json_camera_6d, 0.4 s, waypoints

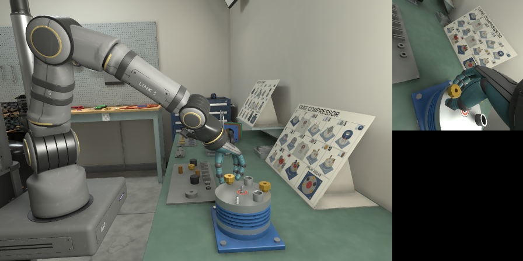R 89 126 617, 3 98 19, 87 -12 48, 35, tips 12 15 104, 20 63 105, 6 63 105. Base. Camera 368, -4 -98 -20
{"arm": {"position": [0.089, 0.126, 0.617], "rotation": [-0.498, -0.146, 0.855, 0.867, -0.123, 0.483], "gripper": 0.035, "thumb": [0.012, 0.015, 0.104], "index": [0.020, 0.063, 0.105], "middle": [0.006, 0.063, 0.105]}, "base": [0.000, 0.000, 0.000]}

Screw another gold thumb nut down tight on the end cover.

{"arm": {"position": [0.090, 0.124, 0.617], "rotation": [-0.999, 0.046, -0.015, -0.024, -0.199, 0.980], "gripper": 0.036, "thumb": [0.012, 0.015, 0.104], "index": [0.020, 0.064, 0.105], "middle": [0.006, 0.064, 0.105]}, "base": [0.000, 0.000, 0.000]}
